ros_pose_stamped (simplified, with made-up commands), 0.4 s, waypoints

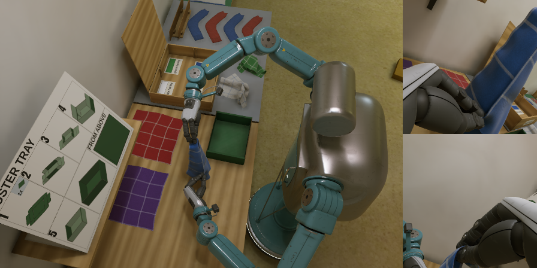R 517 119 363, -25 60 -76, 18 80 57, 0, tips 14 41 125, 21 51 126, 6 50 126. L 475 169 176, -16 -96 -23, -99 17 0, 0, tips 15 -41 125, 21 -49 125, 6 -45 124. Base. Camera 358 618 1256, 13 -50 -85, -97 -25 0
right_pose: {position: {x: 0.5169, y: 0.1185, z: 0.3626}, orientation: {x: -0.046, y: -0.938, z: -0.312, w: 0.147}}
right_gripper: {position: 0.0000}
right_thumb: {thumb_x: 0.0138, thumb_y: 0.0414, thumb_z: 0.1253}
right_index: {index_x: 0.0212, index_y: 0.0514, index_z: 0.1257}
right_middle: {middle_x: 0.0057, middle_y: 0.0504, middle_z: 0.1262}
left_pose: {position: {x: 0.4752, y: 0.1695, z: 0.1759}, orientation: {x: 0.506, y: -0.599, z: 0.399, w: 0.475}}
left_gripper: {position: 0.0000}
left_thumb: {thumb_x: 0.0154, thumb_y: -0.0407, thumb_z: 0.1249}
left_index: {index_x: 0.0211, index_y: -0.0490, index_z: 0.1252}
left_middle: {middle_x: 0.0058, middle_y: -0.0450, middle_z: 0.1242}
base: {forward: 0.0000, left: 0.0000, turn_left: 0.000}

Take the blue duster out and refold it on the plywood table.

right_pose: {position: {x: 0.5158, y: 0.1174, z: 0.3616}, orientation: {x: -0.056, y: -0.938, z: -0.309, w: 0.146}}
right_thumb: {thumb_x: 0.0186, thumb_y: 0.0729, thumb_z: 0.1105}
right_index: {index_x: 0.0192, index_y: 0.0326, index_z: 0.1164}
right_middle: {middle_x: 0.0049, middle_y: 0.0387, middle_z: 0.1203}
left_pose: {position: {x: 0.4746, y: 0.1722, z: 0.1768}, orientation: {x: 0.508, y: -0.599, z: 0.400, w: 0.472}}
left_thumb: {thumb_x: 0.0184, thumb_y: -0.0712, thumb_z: 0.1106}
left_index: {index_x: 0.0187, index_y: -0.0294, index_z: 0.1156}
left_middle: {middle_x: 0.0049, middle_y: -0.0377, middle_z: 0.1199}
base: {forward: -0.0001, left: 0.0000, turn_left: 0.000}
